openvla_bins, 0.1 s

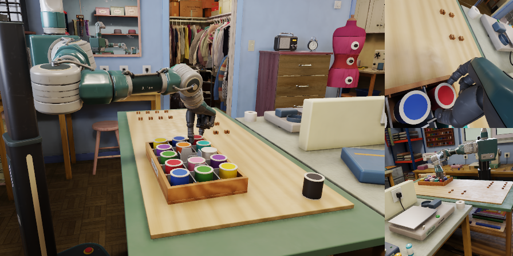R 14 27 944, -2 96 29, 46 -25 85, 32, tips 16 15 124, 15 78 125, 7 45 63, -10 43 56, -22 42 51. Base. Camera 369, 1 -96 -29

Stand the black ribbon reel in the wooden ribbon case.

129 124 126 128 128 128 107 128 128 128 128 128 128 128 129 129 128 128 128 129 127 131 128 128 128
